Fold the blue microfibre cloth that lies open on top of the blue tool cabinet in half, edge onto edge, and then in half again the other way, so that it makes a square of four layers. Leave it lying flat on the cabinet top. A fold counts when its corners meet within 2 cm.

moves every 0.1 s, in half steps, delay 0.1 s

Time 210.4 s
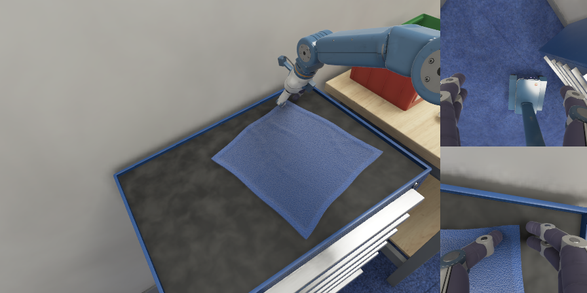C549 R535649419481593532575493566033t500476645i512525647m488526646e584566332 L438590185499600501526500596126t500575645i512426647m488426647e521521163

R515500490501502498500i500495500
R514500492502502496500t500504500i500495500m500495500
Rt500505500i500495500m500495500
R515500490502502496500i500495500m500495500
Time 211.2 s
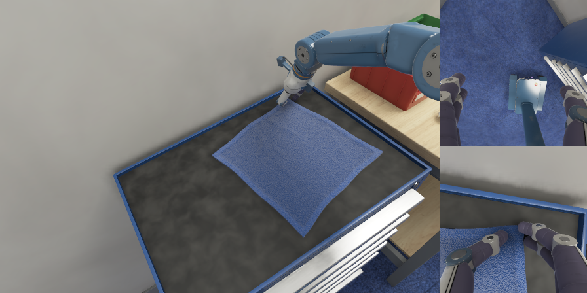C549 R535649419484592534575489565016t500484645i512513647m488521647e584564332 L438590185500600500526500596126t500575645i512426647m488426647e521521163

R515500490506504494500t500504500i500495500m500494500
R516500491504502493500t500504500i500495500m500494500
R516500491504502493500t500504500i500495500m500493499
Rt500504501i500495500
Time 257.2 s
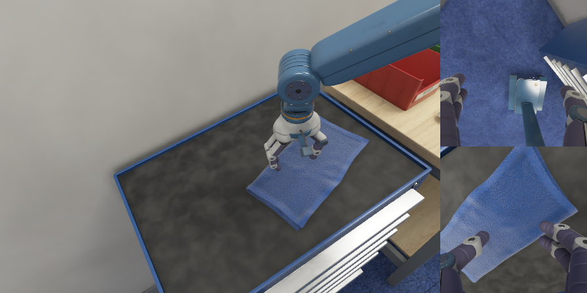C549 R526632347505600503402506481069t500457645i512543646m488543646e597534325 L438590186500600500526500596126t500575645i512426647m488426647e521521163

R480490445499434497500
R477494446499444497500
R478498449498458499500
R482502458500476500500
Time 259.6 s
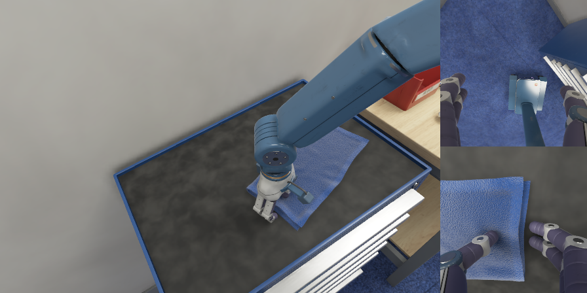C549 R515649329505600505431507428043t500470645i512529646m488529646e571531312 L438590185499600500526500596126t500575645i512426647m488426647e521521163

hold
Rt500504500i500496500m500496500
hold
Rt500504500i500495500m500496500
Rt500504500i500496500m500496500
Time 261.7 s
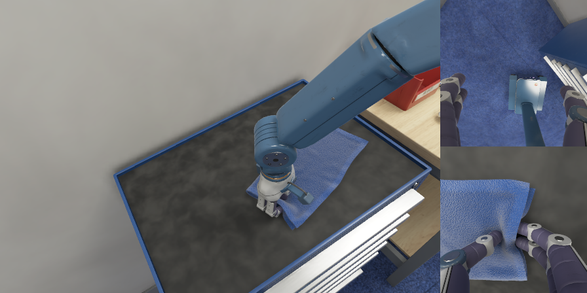C549 R515649329505600505431508428016t500476645i512508647m488509647e571531312 L438590185499600500526500596126t500575645i512426647m488426647e521521163

Ri500495500m500495500
Ri500495500m500495500
Ri500495500m500494500
Rt500506499i500495497m500495497
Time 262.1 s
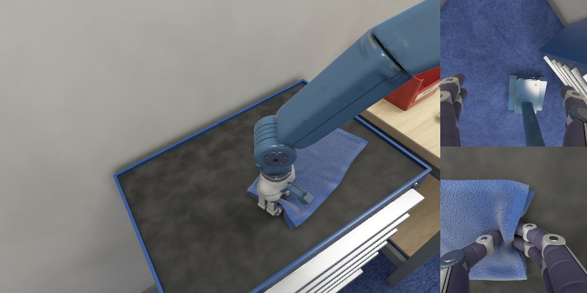C549 R515649329505600505431508428011t500475645i512503647m488504647e571531312 L438590185499600500526500596126t500575645i512426647m488426647e521521163

Rt500520494i500486492m500486492
Rt500531486i500478486m500478486
R511500501t500531484i500477486m500478487
hold
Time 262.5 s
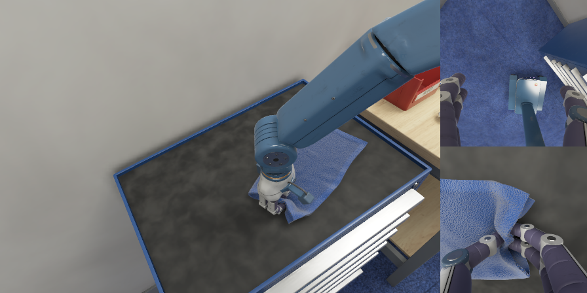C549 R515649330505600505431508428001t500481644i512499645m488498644e571531312 L438590186499600500526500596126t500575645i512426647m488426647e521521163

hold
R511502501
hold
hold
R511502501
hold
hold
R511504501
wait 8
R512500502
R517484507498502499500
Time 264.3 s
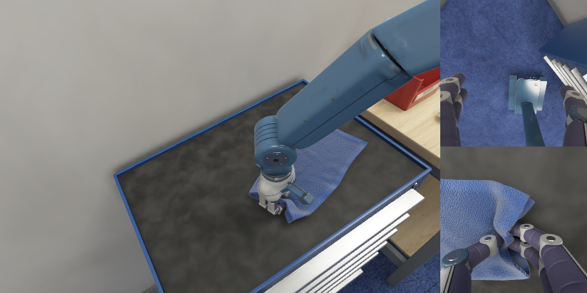C549 R515650330505600505431508428000t500481644i512499645m488498644e571531312 L438590185499600500526500596126t500575645i512426647m488426647e521521163

R522466514496502498500
R530442524494500499500
R541426529492500498500
R551420540493502496500
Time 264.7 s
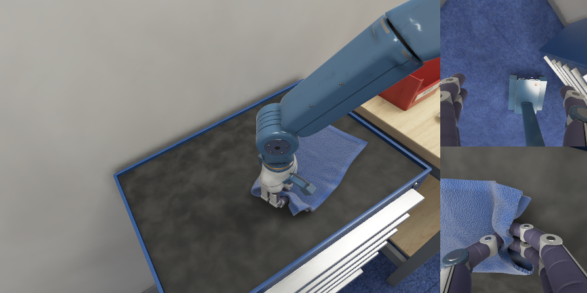C549 R517644332506600503431506428000t500481644i512499645m488498644e578530315 L437591186500600500526500596126t500575645i512426647m488426647e521521163

R560422549491502495500
R568432558489502494500
R575446567489502491500
R581468572489502491500i500477485
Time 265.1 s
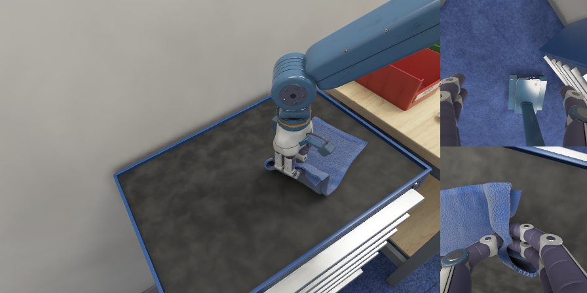C549 R526629341507600496431502428000t500481644i512499645m488498644e596531323 L438590185500600500526500596126t500575645i512426647m488426647e521521163

R586488572489502494500
R582508566491502495500
R577522556492500493500
R563528544495500493500
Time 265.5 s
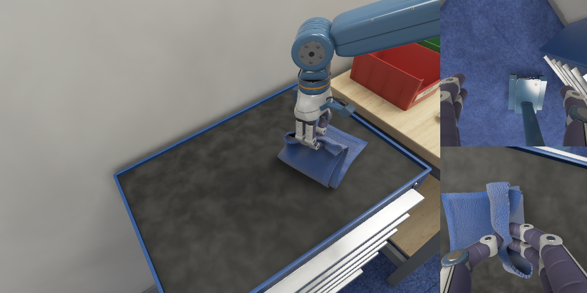C549 R540626356509599488431498428000t500481644i512499645m488498644e610544331 L438590186500600500526500596126t500575645i512426647m488426647e521521163

R550526530
R536514513
hold
hold
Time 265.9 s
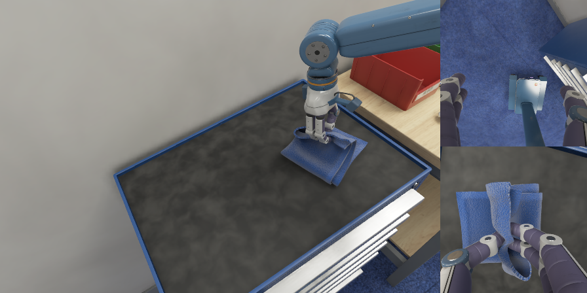C549 R547632363512598486431498428000t500481644i512499645m488498644e612550333 L438590186500600500526500596126t500575645i512426647m488426647e521521163

hold
hold
hold
R530498503
R542504511
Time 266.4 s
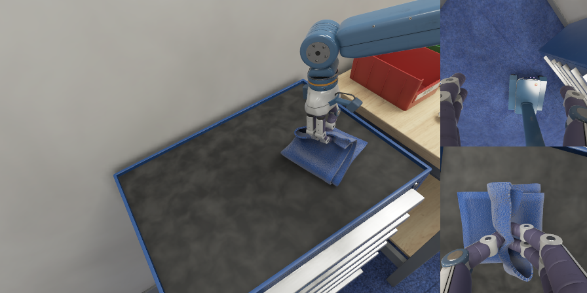C549 R547632363512598486431499428000t500481644i512499645m488498644e612550333 L438590186500600500526500596126t500575645i512426647m488426647e521521163

R550510516
R549514515
R546520512
R542524507
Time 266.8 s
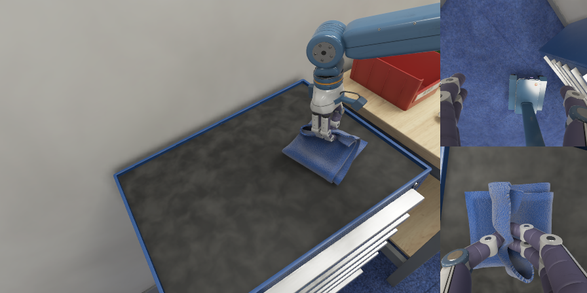C549 R551636367512598486431498428000t500481644i512499645m488498644e616556334 L438590186500600500526500596126t500575645i512426647m488426647e521521163

R535520503
R531514501
R528506495
hold
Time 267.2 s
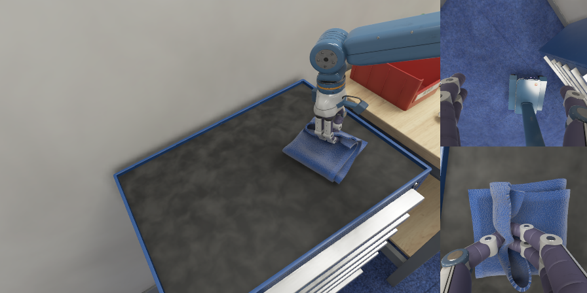C549 R554642370513598486431498428000t500481644i512499645m488498644e616559335 L438590186500600500526500596126t500575645i512426647m488426647e521521163

hold
R523490492
hold
Ri500478486m500480488
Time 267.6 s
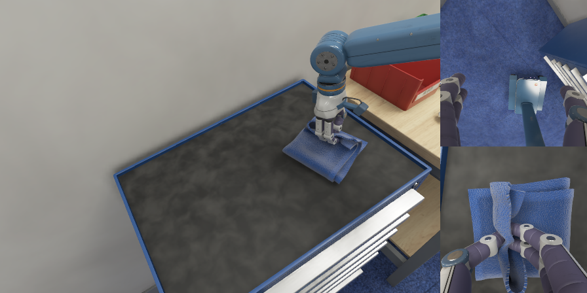C549 R555642370513598486431499428000t500481644i512499645m488498644e616559335 L438590186500600500526500596126t500575645i512426647m488426647e521521163

Rt500516493i500493495m500495496
Rt500491501i500524502m500526503
Rt500472502i500541502m500543503
R524492493t500467502i500547501m500542503
Rt500477500i500531499m500531499
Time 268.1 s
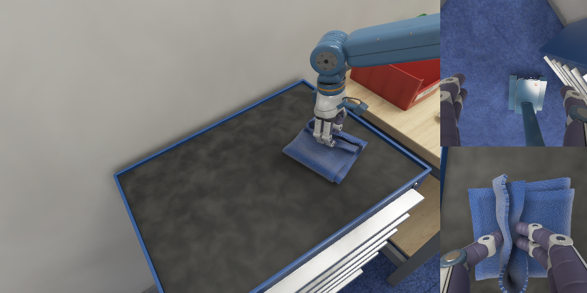C549 R555642370513598486431499428029t500472645i512518647m488518647e616559335 L438590186500600500526500596126t500575645i512426647m488426647e521521163

Rt500491499m500515498
Rt500498500
Ri500501500m500502500
R524490493
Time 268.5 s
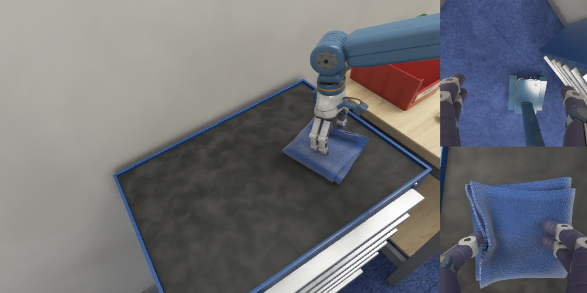C549 R555643370513598486431499428080t500450645i512548647m488547647e616559335 L438590186500600500526500596126t500575645i512426647m488426647e521521163

R526490494
R528490495
R528490495
R530490496
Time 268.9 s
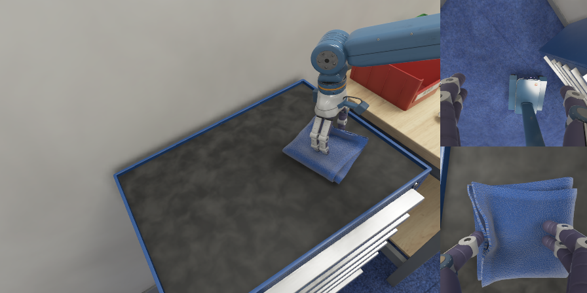C549 R555642371513598486431499428081t500450645i512548647m488548647e617559335 L438590186500600500526500596126t500575645i512426647m488426647e521521163

R530490499
R530486499
R531484497
R533478498
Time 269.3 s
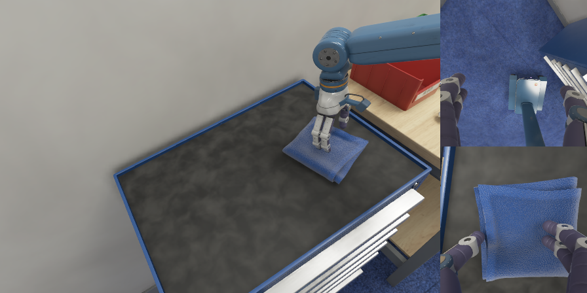C549 R556642372513598486431499428081t500450645i512548647m488548647e617560335 L438590186500600500526500596126t500575645i512426647m488426647e521521163

R533472498498500499500
R532458492499500497500
R529440484499500493500
R528424470502500480500
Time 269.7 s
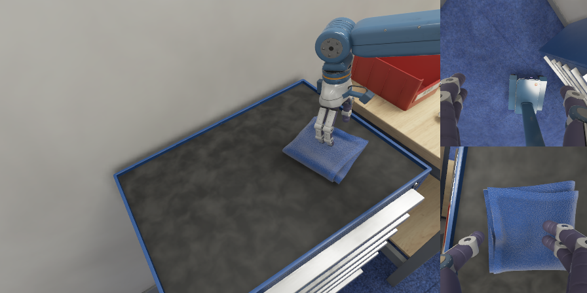C549 R558636374514598486431499428081t500450645i512548647m488548647e619561335 L438590186500600500526500596126t500575645i512426647m488426647e521521163

R526416457503498470500
R524422445502498467500
R524436440503498470500
R528454449502500480500
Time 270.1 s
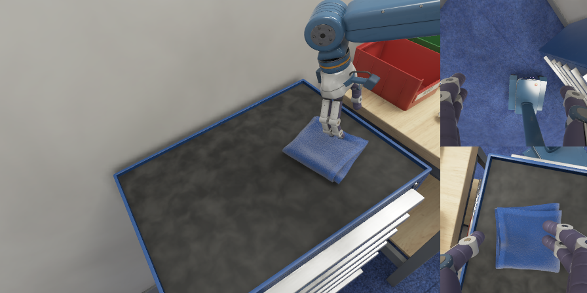C549 R559621366533594489433515427081t500450645i512548647m488548647e615550333 L438590185500600500526500596126t500575645i512426647m488426647e521521163

R528468461499502490500
R528484479
hold
hold
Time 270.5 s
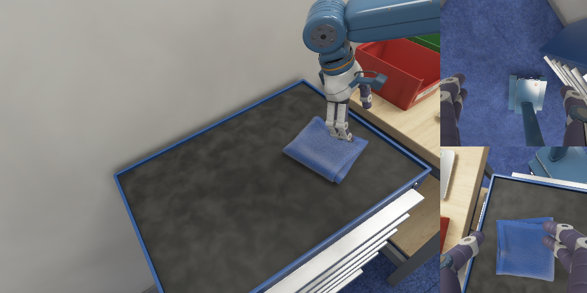C549 R561616359539592490435519427081t500450645i512548647m488548647e616547332 L438590186500600500526500596126t500575645i512426647m488426647e521521163

R518496496498500499500
hold
hold
hold
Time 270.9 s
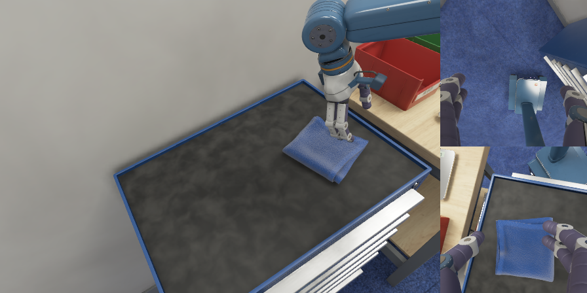C549 R561616359539592490435519427081t500450645i512548647m488548647e616547332 L437590185500600500526500596126t500575645i512426647m488426647e521521163

hold
hold
hold
hold
hold
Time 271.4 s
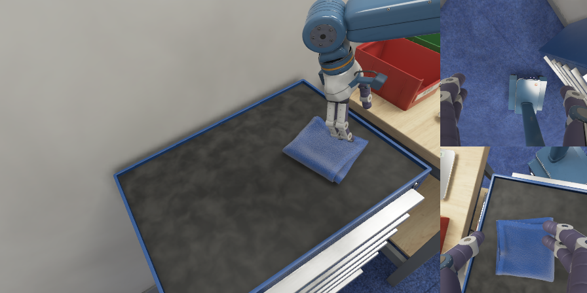C549 R561616360539592490435519427081t500450645i512548647m488548647e616547332 L438590186500600500526500596126t500575645i512426647m488426647e521521163

hold
hold
hold
hold
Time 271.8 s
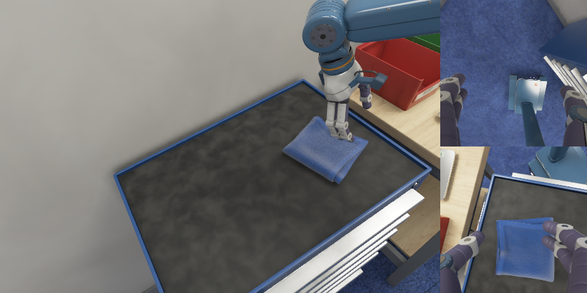C549 R561616360539592490435519427081t500450645i512548647m488548647e616547332 L438590186500600500526500596126t500575645i512426647m488426647e521521163

hold
hold
hold
hold
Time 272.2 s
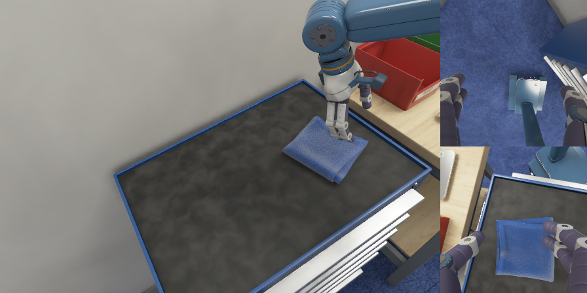C549 R561616360539592490435519426081t500450645i512548647m488548647e616547332 L438590186500600500526500596126t500575645i512426647m488426647e521521163

done
